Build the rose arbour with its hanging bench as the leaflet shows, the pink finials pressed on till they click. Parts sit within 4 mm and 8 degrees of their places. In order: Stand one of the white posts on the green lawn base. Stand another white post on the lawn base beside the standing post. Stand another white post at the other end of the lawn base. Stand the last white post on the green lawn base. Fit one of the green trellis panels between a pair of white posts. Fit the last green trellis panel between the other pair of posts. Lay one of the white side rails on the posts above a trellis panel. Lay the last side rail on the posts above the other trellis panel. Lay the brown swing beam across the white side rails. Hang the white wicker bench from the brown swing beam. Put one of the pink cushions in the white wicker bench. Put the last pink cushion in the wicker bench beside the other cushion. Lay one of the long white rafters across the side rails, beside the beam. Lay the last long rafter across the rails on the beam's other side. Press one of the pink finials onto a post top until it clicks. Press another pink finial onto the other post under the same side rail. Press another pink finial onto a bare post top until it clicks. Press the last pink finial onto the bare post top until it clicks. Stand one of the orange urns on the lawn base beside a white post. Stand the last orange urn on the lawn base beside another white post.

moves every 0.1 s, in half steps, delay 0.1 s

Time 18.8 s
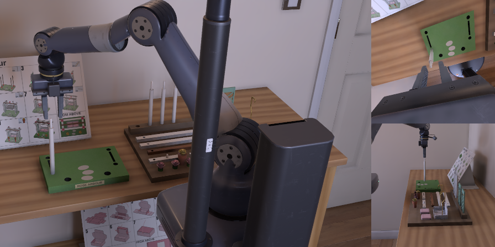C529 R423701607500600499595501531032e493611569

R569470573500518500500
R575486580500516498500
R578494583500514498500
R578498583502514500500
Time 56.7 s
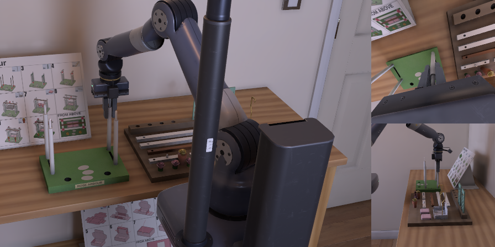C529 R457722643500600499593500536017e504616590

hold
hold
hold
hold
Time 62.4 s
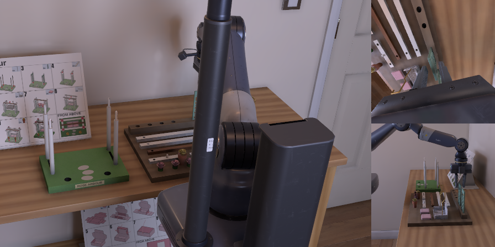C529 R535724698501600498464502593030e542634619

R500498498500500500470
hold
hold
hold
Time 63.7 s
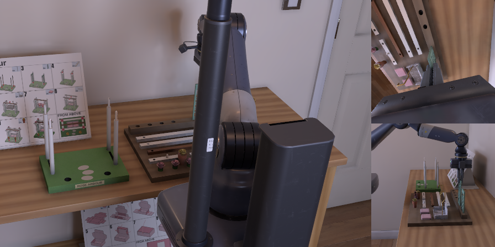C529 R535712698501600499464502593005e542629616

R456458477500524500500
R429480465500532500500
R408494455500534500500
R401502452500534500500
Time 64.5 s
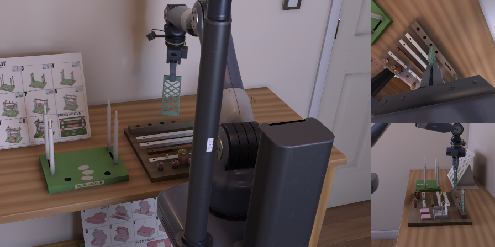C529 R504706684501600499505501600005e527620607

R403506452498534502500
R401506452500534500500
R401506450500536500500
R402506448500536502500
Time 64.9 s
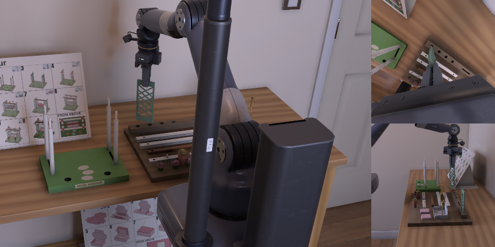C529 R482708674501600499531501595005e517619602

R404506446500536502500
R407506441500536502500
R410508434498536500500
R418510428498536500500
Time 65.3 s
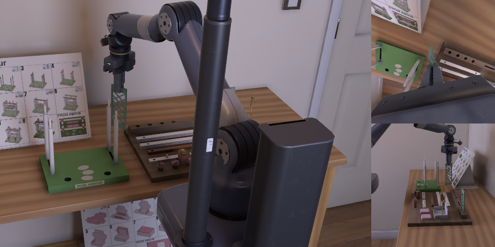C529 R458710660500600499558500581005e504621596

R425512422500536502500
R433512412500536502500
R443512408500536500500
R446512405500536500500
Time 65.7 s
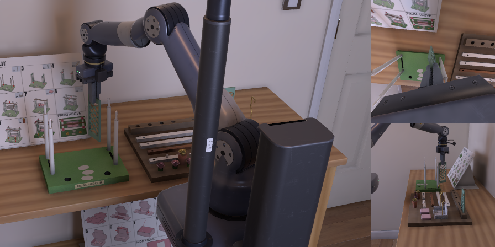C529 R443712646500600499576500565005e498620590

R447512407500534502500
R446510412498530502500
R448508423498526500500
R457506446500518500500
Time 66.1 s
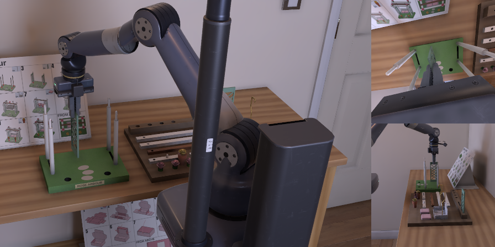C529 R429716624500600500591500542005e491619579

R468502466500510500500
R484498485
hold
hold
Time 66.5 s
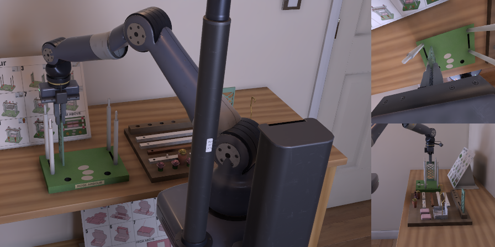C529 R423716618500600500593500536005e488620577

hold
hold
R504498499
hold
R504498501
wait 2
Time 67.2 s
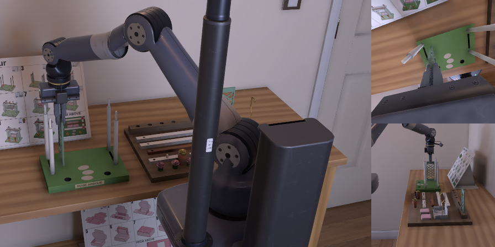C529 R423716618500600500593500536005e488620577

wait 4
R484500491
R466502483
R461502480
R468502485
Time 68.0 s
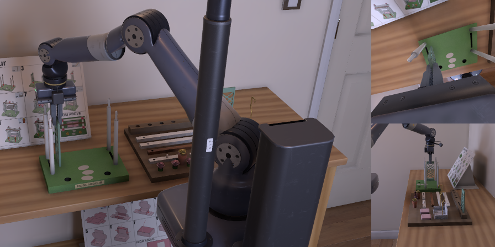C529 R418717616501600500593500536005e485623576

R482504492
R495508497
R502508500
R504510499
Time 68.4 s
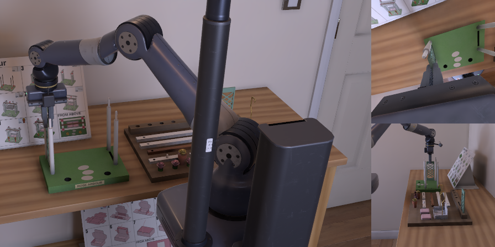C529 R414718614500600500593500536005e483625576

R502514500500498500500
R502520500
R502518500500496500500
R504510499
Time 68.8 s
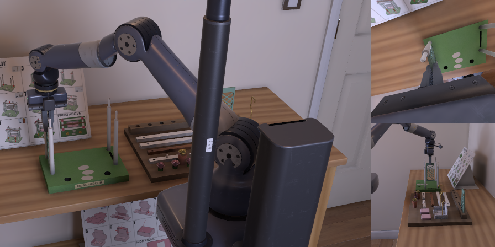C529 R414722614501600499593500537005e482627577

R504504499
hold
R502500500
hold
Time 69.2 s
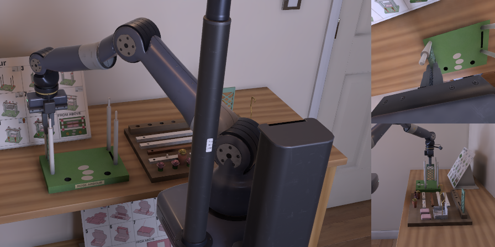C529 R414723614501600500593500538005e482627577

R502498500500498500521
hold
hold
hold
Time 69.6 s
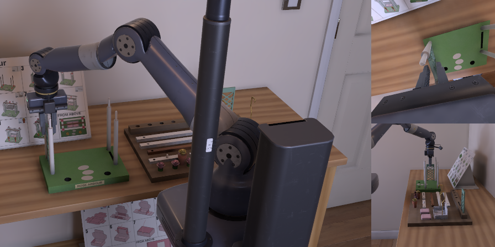C529 R414723614501600499592500539024e482628577

hold
hold
hold
hold
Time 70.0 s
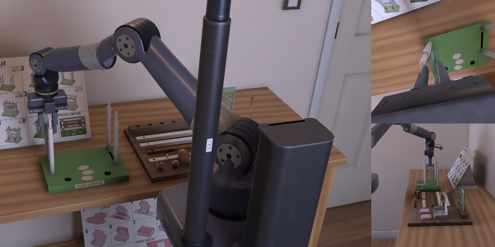C529 R414723614501600499592500539026e482628577

hold
hold
hold
R504478499500498500500
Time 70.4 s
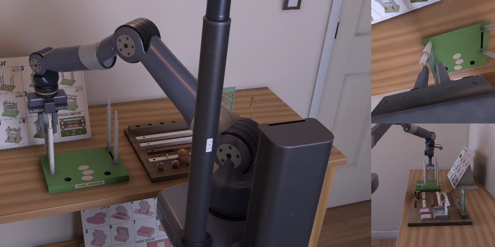C529 R414723614501600499592500539026e482628577

R506454501500494500500
R520426508500484502500
R537414520500474502500
R559420536500466500500
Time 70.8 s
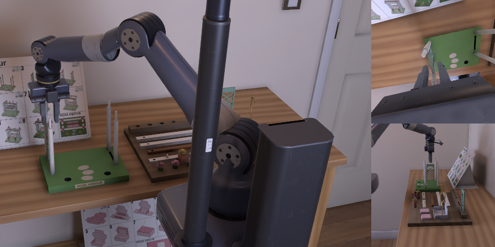C529 R417712616500600500589500546026e485623576

R576440547500464500504
R587460552500466500500
R590474556500470500500
R595484559502470498500
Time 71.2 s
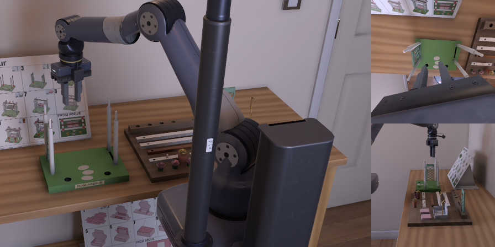C529 R436700628499600499572501569030e499611578

R593492559502472498500
R593498559500474500500
R595502561500474500500
R595506559500474500500
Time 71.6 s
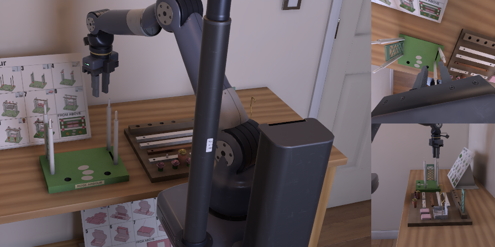C529 R456700641500600499556501583030e509607583

R593506559502474500500
R593506557502476500500
R595506559500476498500
R593506559500476498500
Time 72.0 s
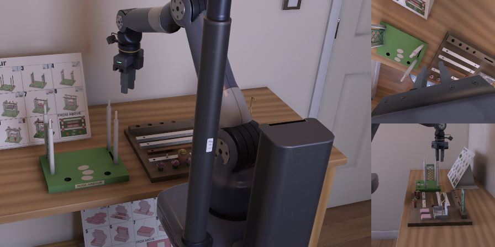C529 R473701652500600499542501591030e515606587

R593506561502474500500
R593506559502474500500
R595506559500474500500
R593506557500476500500
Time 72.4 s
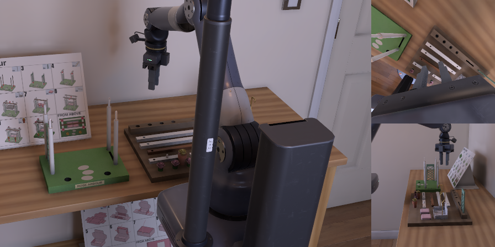C529 R496703666500600499522501598030e526609595

R595506559502476500500
R593506557502476498500
R593506559500474498500
R593506559500474500500
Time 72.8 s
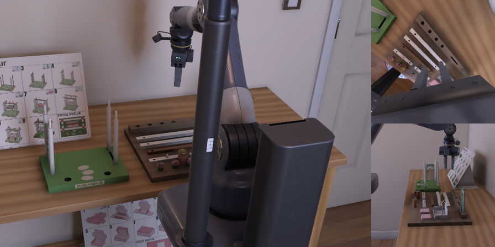C529 R516705679500600499503501600030e534614603

R593506559502476500500
R593506557502476500500
R593506559502474500500
R591506558500474500500
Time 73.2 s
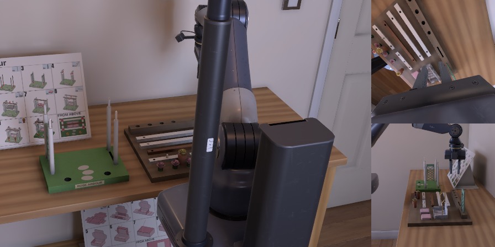C529 R534706691500600499487501599030e541619609

R590506556500476500500
R588512554502478500500
R578518548502480498500
R554524533500486498500
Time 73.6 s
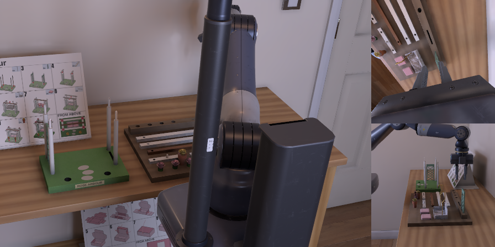C529 R555709704500600499467501595030e552637621

R526524517500492500500
R511514506
hold
R500496500502500500500
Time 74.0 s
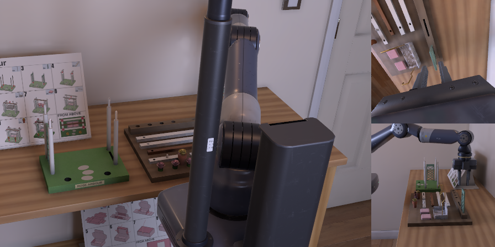C529 R559713707500600499464501593030e554642623

hold
R500498498
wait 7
R497498497
hold
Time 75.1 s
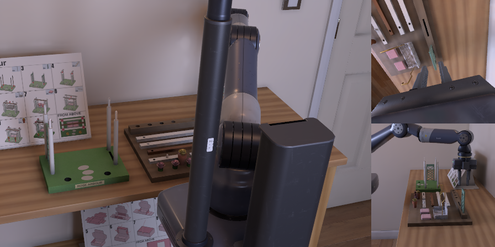C529 R559713707500600499464501593030e554642623

hold
hold
R499514496
R497528497
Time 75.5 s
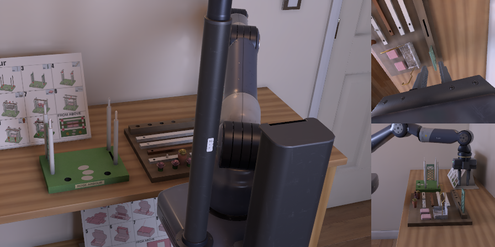C529 R558713707500600499464501593030e553641623

R498538498
R498542498
R500536498
R500526498
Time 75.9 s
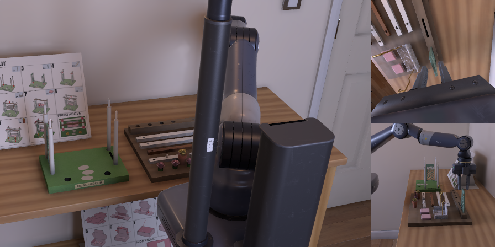C529 R558722706500600499464501593030e553644624

R500512500
hold
hold
R502498498500498498470
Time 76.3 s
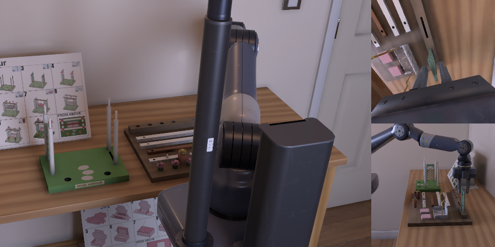C529 R558724707500600499464501593030e553645624

hold
R500498498500500500500
hold
hold
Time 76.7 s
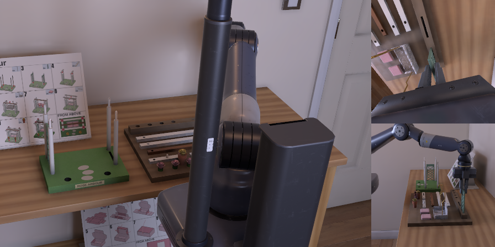C529 R558724706501600499463501593007e553645624

hold
hold
hold
R501472496
R501444496
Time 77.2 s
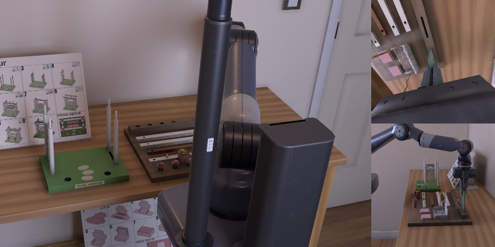C529 R558724706501600499464501593005e553645624

R502422498
R499420496500502500500
R492430492500512500500
R484448483500522500500
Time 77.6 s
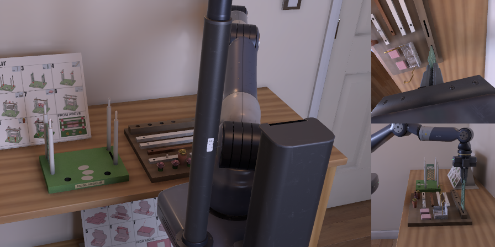C529 R558708706501600499465501594005e553640622

R471466472500530500500
R458478460500534500500
R446488451500538500500
R441498446500538500500
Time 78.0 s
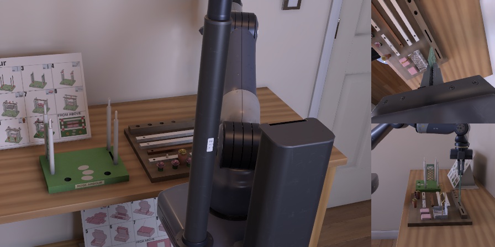C529 R549702699501600499491501600005e548627615

R436506443500536500500
R434510441500536502500
R431512438498538502500
R433514437498536500500
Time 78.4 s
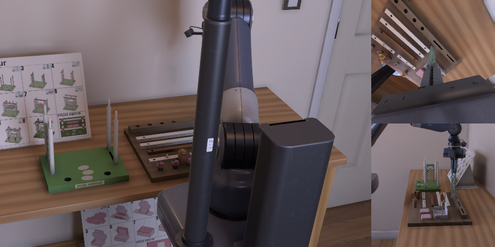C529 R534704686501600499519501598005e542616606

R431516438500536500500
R431514438500536500500
R431514439500536502500
R433514439500536502500
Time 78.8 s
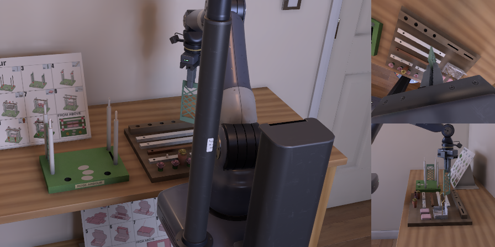C529 R521707675501600499542501591005e537611601

R431516438498538500500
R430514436498538500500
R431516438500538500500
R433514439500536502500
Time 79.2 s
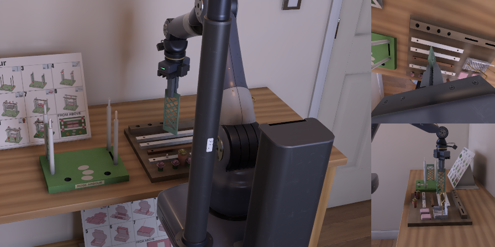C529 R503711660501600499568500573005e528606593

R431516438500536502500
R429514438500536500500
R425514437498536500500
R421514438498534502500
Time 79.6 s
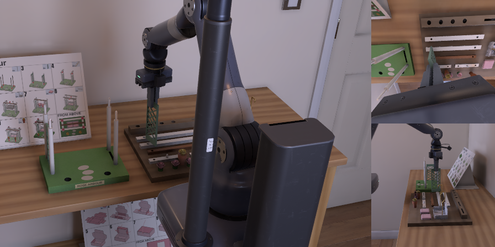C529 R489714648501600499584500555005e523605588

R421510442500528502500
R427508449500522500500
R443504464500514500500
R465502479498506502500
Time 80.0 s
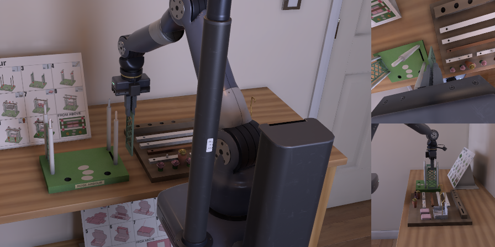C529 R473717637501600499593499538005e515605584

R483498489498502502500
hold
hold
hold
hold
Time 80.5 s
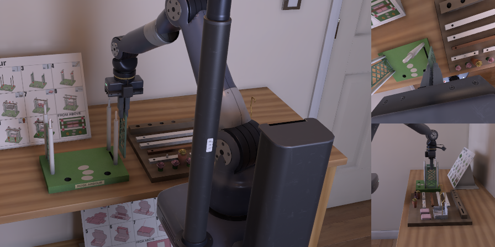C529 R469717635500600499593500536005e512606583

hold
R504498501
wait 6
R484500493502500500500
R466502487
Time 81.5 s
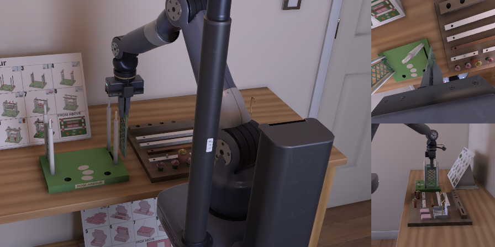C529 R469717635500600499593500536005e512606583

R460502484
R466502487500502500500
R482504492
R495508497
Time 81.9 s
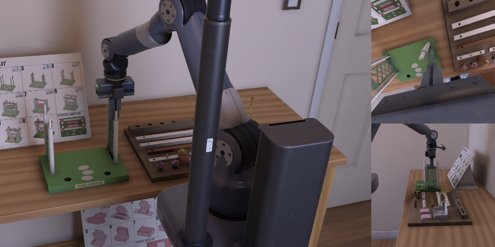C529 R462717633501600499593499536005e508607582

R502510500
R504510499
R502514500500498500500
R502518500500496500500
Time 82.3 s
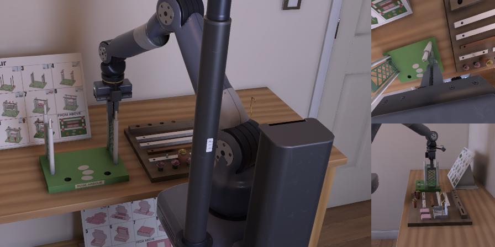C529 R461720633501600499593500536005e507609583

R502518500500496500500
R504512499
R504504499500498500500
R502500500
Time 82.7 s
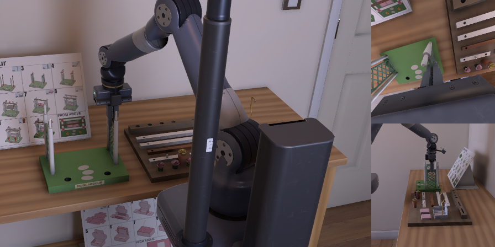C529 R461723633501600499593500538005e506610585

hold
hold
R502500500500498500521
hold
